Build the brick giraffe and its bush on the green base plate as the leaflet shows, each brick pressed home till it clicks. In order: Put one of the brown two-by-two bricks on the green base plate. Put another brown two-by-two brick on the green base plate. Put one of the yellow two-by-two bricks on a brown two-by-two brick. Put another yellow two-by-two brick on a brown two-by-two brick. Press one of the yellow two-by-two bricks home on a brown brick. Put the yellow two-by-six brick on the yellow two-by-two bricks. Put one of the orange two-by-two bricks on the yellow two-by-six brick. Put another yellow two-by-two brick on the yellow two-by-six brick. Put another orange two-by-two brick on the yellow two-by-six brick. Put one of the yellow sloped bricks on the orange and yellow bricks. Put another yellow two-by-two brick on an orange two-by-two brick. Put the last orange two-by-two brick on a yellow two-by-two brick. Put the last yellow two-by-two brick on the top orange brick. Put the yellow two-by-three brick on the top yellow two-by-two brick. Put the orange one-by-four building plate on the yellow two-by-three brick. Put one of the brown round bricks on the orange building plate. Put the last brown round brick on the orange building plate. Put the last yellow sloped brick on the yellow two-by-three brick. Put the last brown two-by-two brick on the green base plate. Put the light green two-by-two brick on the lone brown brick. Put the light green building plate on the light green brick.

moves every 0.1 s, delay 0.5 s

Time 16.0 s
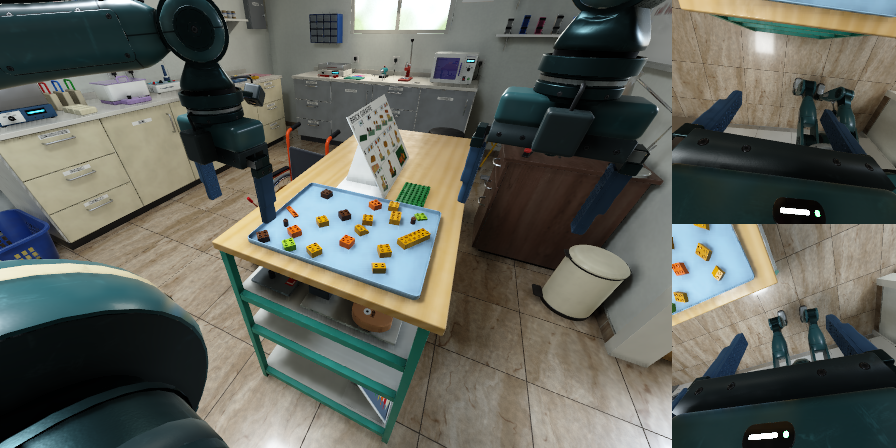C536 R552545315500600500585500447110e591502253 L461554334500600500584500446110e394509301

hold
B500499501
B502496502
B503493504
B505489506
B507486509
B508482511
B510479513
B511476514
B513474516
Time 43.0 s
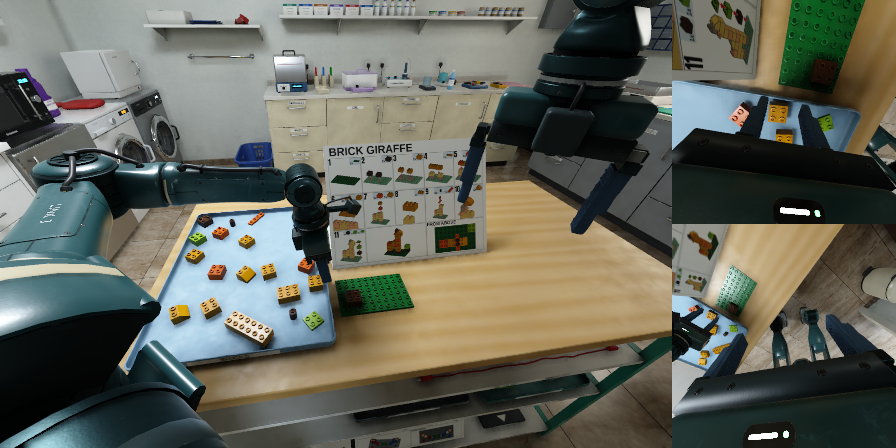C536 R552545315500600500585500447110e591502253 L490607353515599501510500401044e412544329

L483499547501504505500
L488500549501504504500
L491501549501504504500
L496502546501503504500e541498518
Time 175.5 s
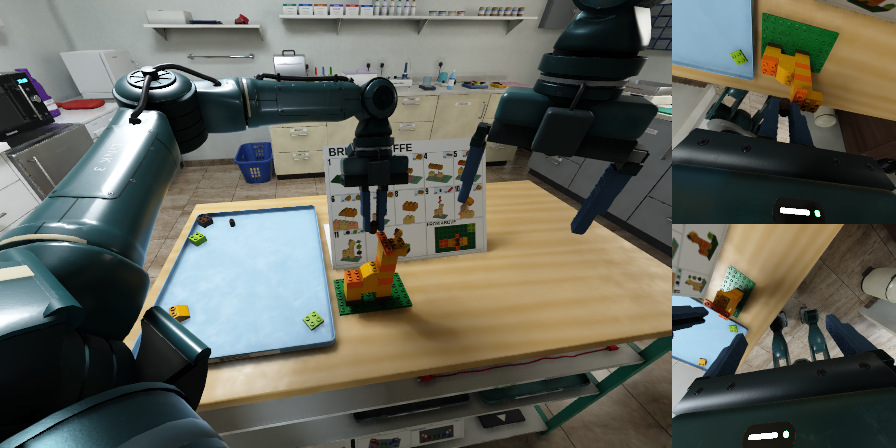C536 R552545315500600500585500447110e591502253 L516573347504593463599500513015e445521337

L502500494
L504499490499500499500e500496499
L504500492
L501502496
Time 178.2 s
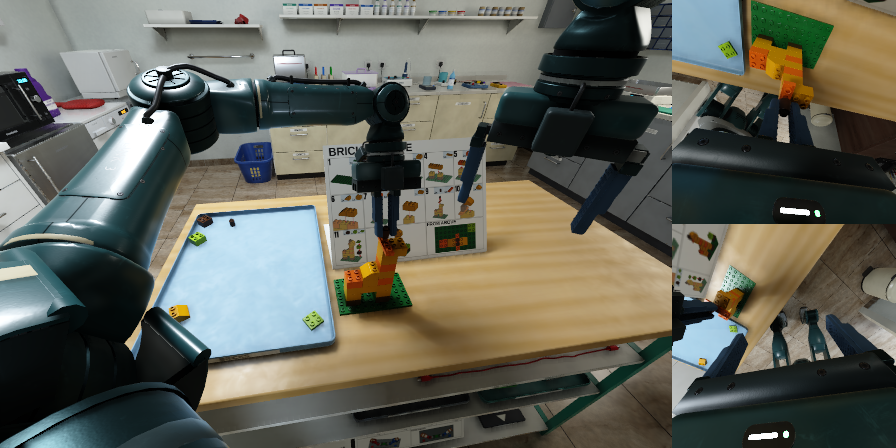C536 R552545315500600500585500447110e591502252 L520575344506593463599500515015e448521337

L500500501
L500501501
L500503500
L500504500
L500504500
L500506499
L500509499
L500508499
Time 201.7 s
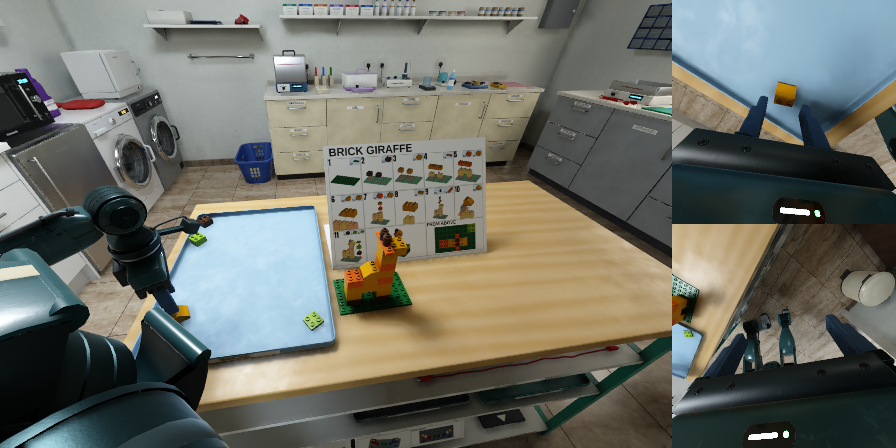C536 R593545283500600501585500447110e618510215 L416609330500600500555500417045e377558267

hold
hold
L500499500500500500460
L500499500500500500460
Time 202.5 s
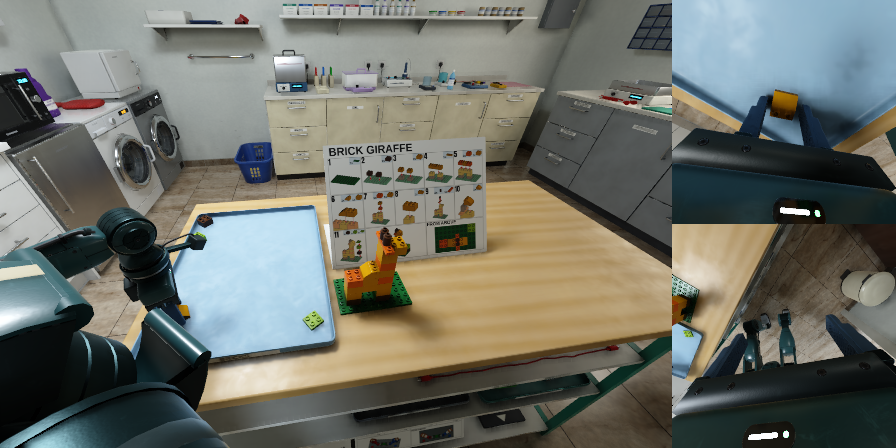C536 R593545283500600501585500447110e618510215 L416618330500600500555500417045e377558266

L509486501e501502506
L519472502500501500500e501500514
L530467504500503500500e503496528
L539468505499504500500e504493538
L544470506499505500500
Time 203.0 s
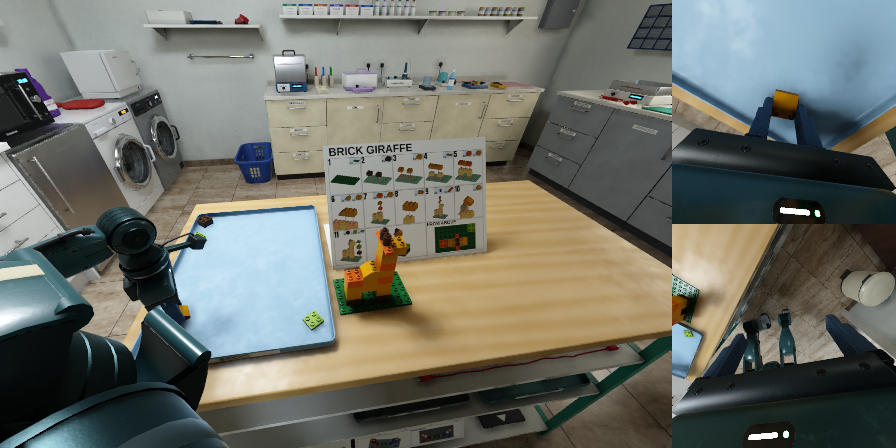C536 R593545283500600501585500447110e618510215 L416617330500600500555500417031e377558266

L546472506500505499500
L547473506500505499500
L548473506500505499500
L548474506500505499500
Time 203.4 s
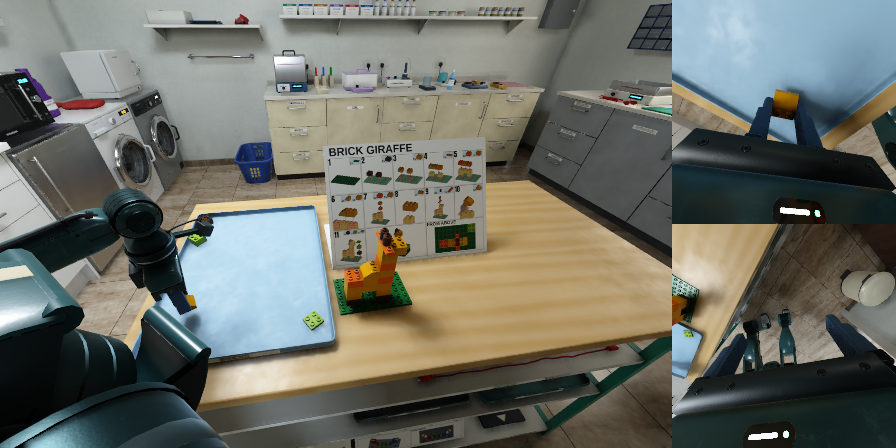C536 R593545283500600501585500447110e618510215 L424608331500600500554501416031e377558272

L548476506499506499500
L549476506499506500500
L549477507500505500500
L549478507500505499500
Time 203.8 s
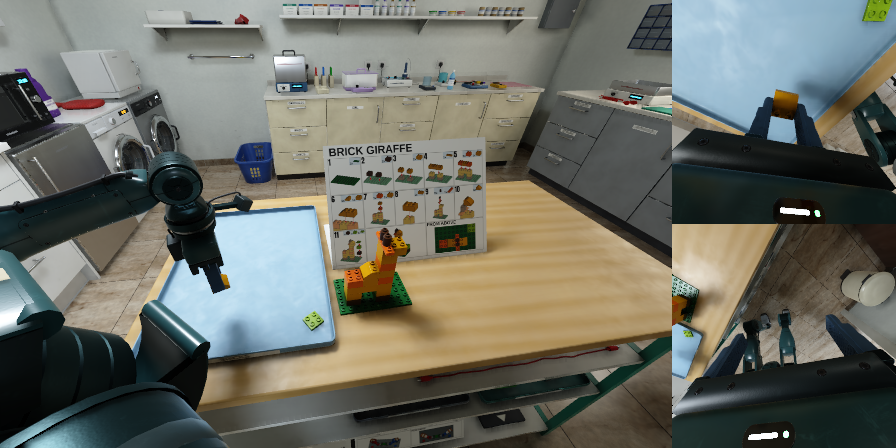C536 R593545283500600501585500447110e618510215 L446593334499600500546500411031e384547299

L549478506500505499500e543471529
L549479506500505499500e544470524
L550480507500505500500
L551482507500505500500
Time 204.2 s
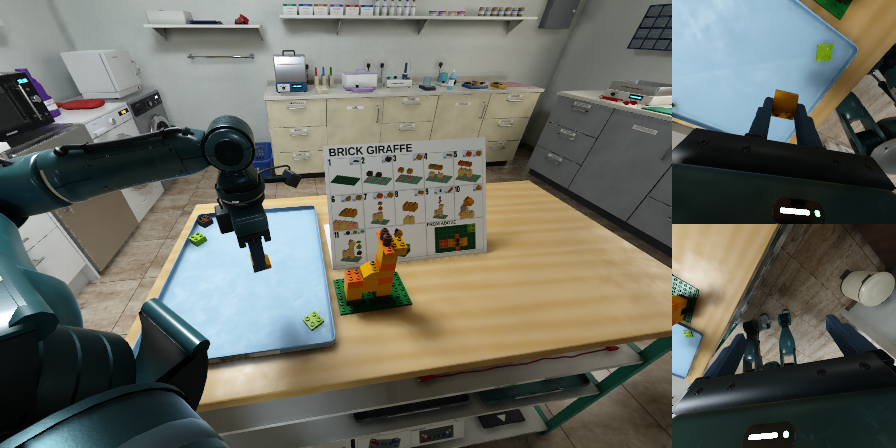C536 R593545283500600501585500447110e618510215 L467582337499600500539500408031e399535318

L551484507501505499500
L552486508501506499500
L552490508500506500500
L549501507500505500500e548493505
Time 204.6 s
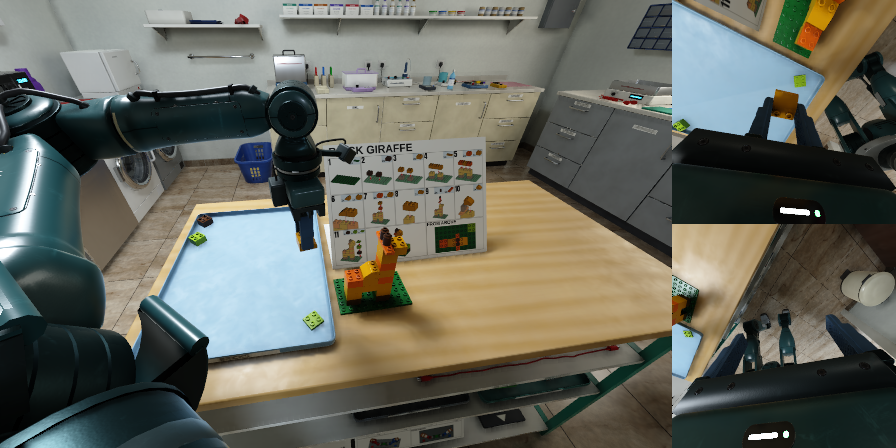C536 R593545283500600501585500447110e618510215 L486574340500600500533500405031e413525327

L542513506501504499500
L526521504501503499500
L510524502500502499500
L501518501
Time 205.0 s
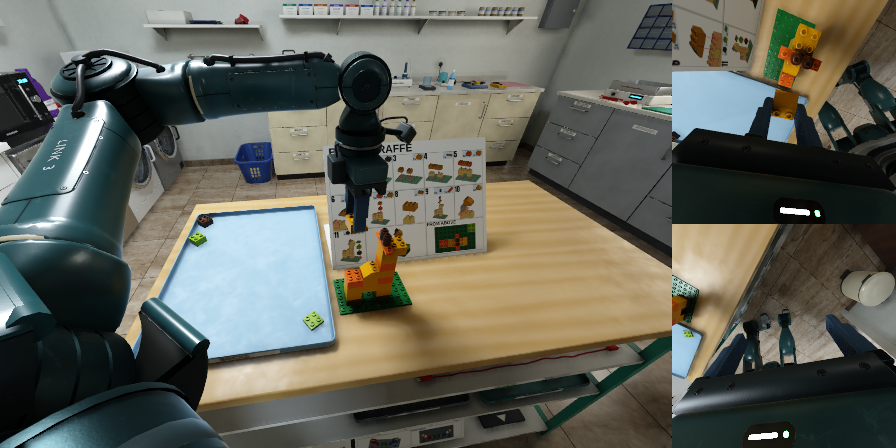C536 R593545283500600501585500447110e618510215 L509566343500600500525500403031e435517334

L499509500
hold
hold
hold
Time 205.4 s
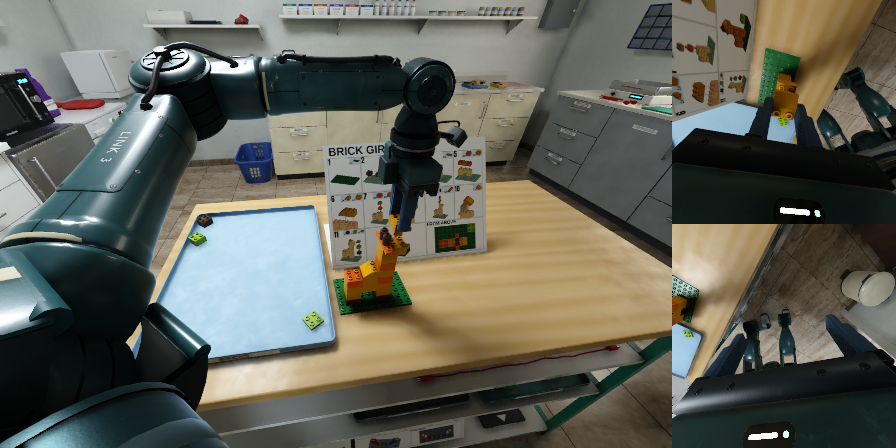C536 R593545283500600501585500447110e618510215 L526570345499600500519500402031e452517336

hold
L498500499501500501500
L496501498501501502500
hold
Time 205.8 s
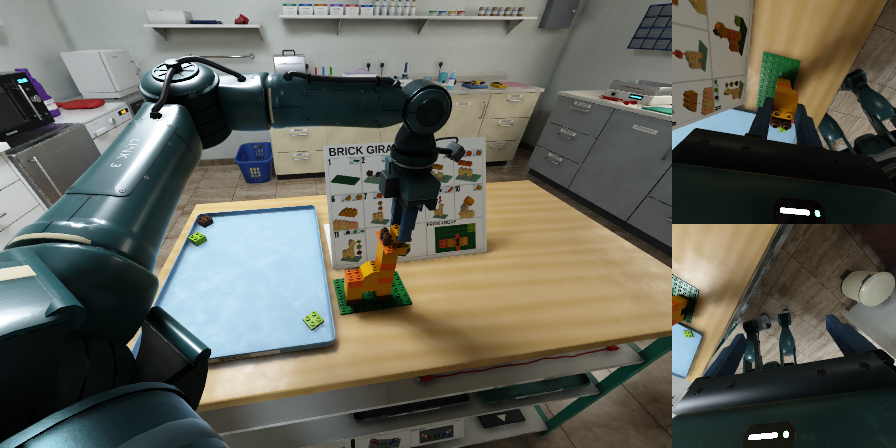C536 R593545283500600501585500447110e618510215 L527575346500600500518500402031e452519337

L498502499
L499503500
L500503500
L500502500
L500504500
L500509500
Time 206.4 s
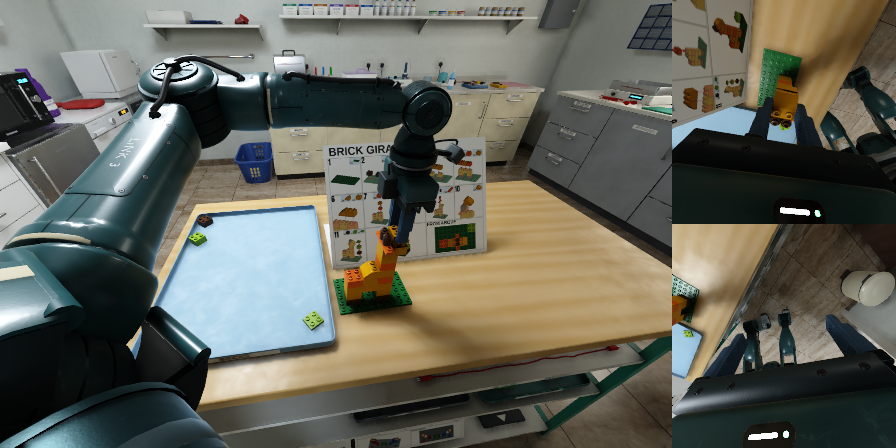C536 R593545283500600501585500447110e618510215 L526575345498600501517501401031e452519337

L499513500
L499513500
L499510500
L499506500
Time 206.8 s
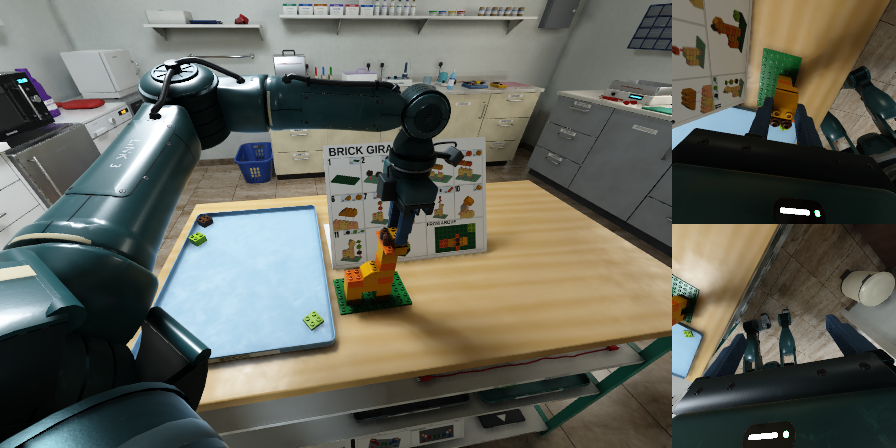C536 R593545283500600501585500447110e618510215 L525576345498600501517501401031e452519337

L499502500e500497499
L499501500
hold
hold
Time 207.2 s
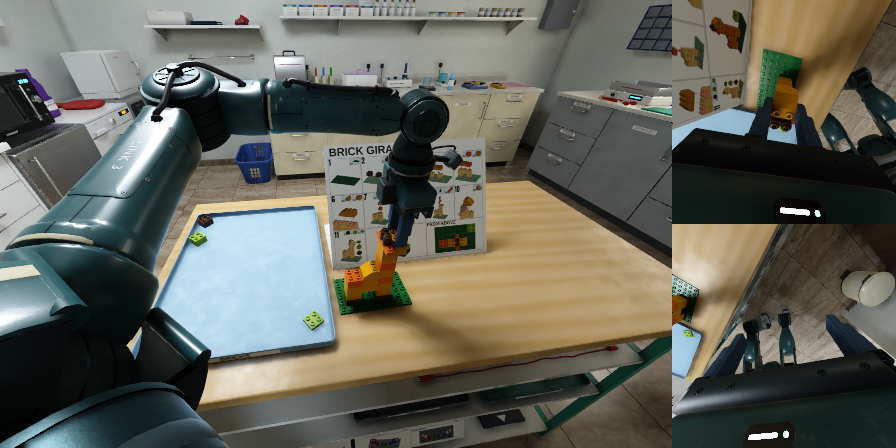C536 R593545283500600501585500447110e618510216 L526578345499600501517502402031e452520338

L500501500500500500513
hold
L500500500
hold
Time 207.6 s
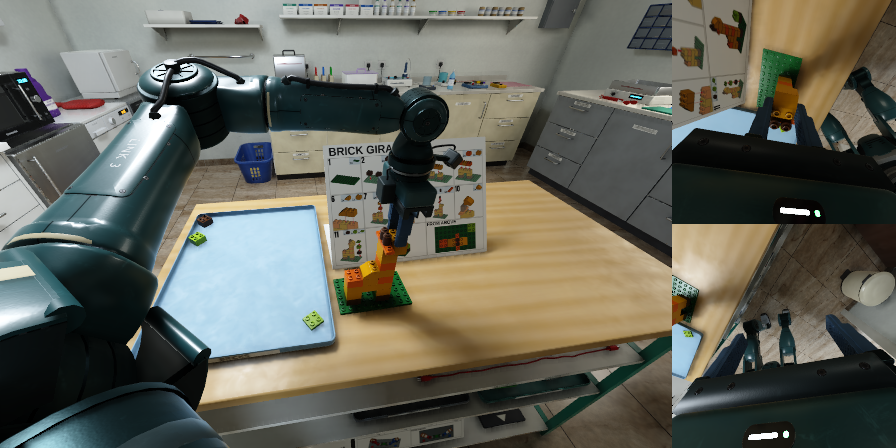C536 R593545283500600501585500447110e618510215 L525577345499600501517501402031e452519337

L498490501
L495475503500501501500
L484469508500503501493
L469475516500506502500
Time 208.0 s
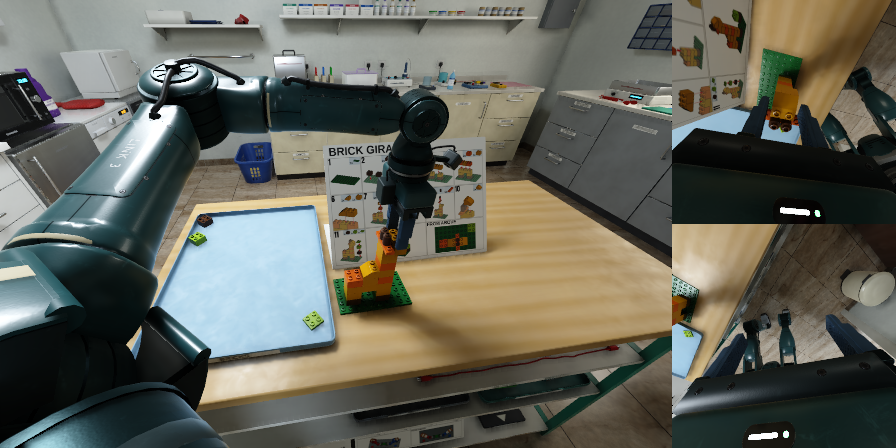C536 R593545283500600501585500447110e618510215 L525578345499600501517501402044e452519337

L457486523500507502500e466499496
L452496526500508502500e463505496
L451504525500508503500e463509495
L451508525500508503500e465511494
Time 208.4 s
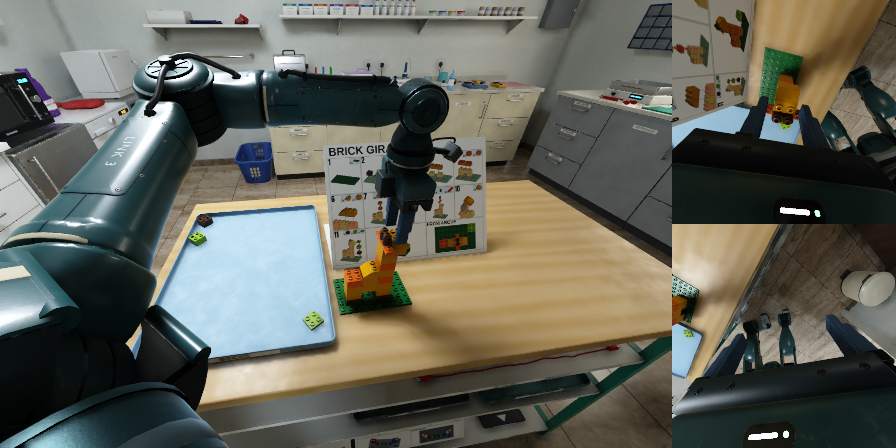C536 R593545283500600501585500447110e618510215 L524571346498600501516501401044e449517336

L451510525500508503500e467512493
L452512525500508503500e470512492
L453513525500508503500e473513492
L453513525500507503500e476513492
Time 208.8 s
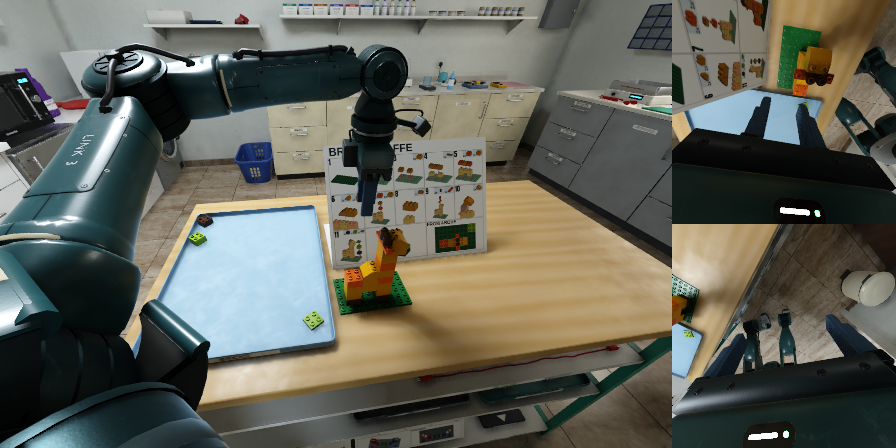C536 R593545283500600501585500447110e618510215 L508566354497600501507501400037e437517335

L452515525500507503500e477512491
L453516525501508502500e478511490
L454516525501508502500
L453517525501508503500
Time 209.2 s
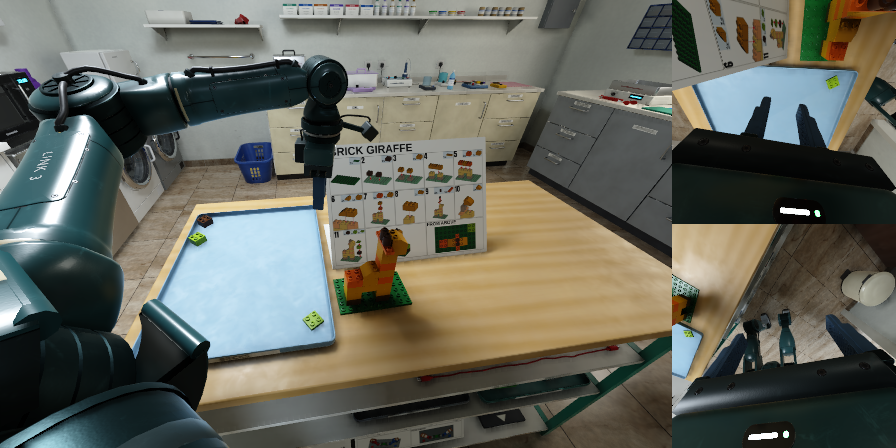C536 R593545283500600501585500447110e618510215 L484571366493600501493501400037e420524331

L454517524500508503500
L454517524500508503500
L454518525501508502500
L454519525501508502500
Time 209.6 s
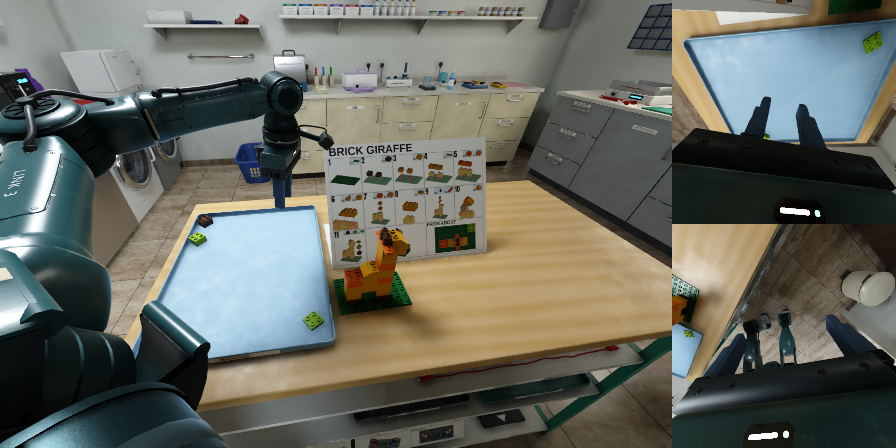C536 R593545283500600501585500447110e618510215 L465577375490599502483501402037e412528328

L454519524501508503500e496504497
L454519524502508503500e498503499
L455519525502508502500e502505503
L456521524501508502500e506505505
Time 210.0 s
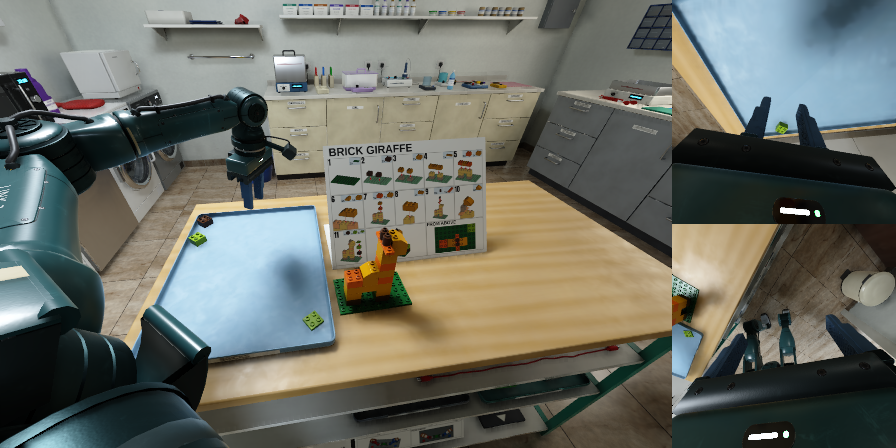C536 R593545283500600501585500447110e618510215 L442585387487599504469500405037e406534324

L457521524501508502500
L458521524501508502500
L464520520501507502500
L475518515
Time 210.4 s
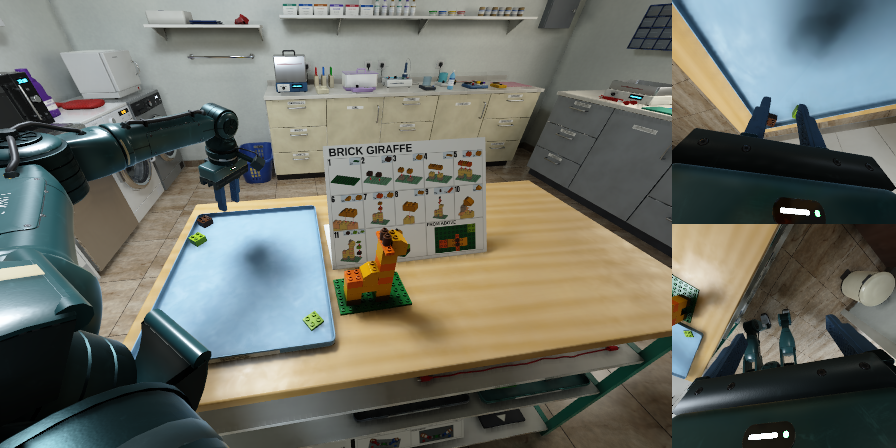C536 R593545283500600501585500447110e618510215 L424593396485599507460500408037e405536324

L486513510501502501500
L495506505
L500501502501500500500
hold
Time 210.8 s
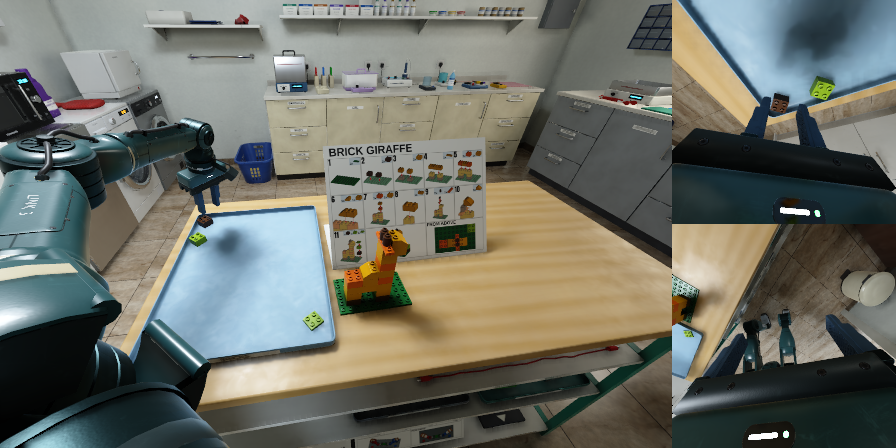C536 R593545283500600501585500447110e618510215 L403603407483598510448499415037e411540329

hold
L501508500
L501516500
L501520500
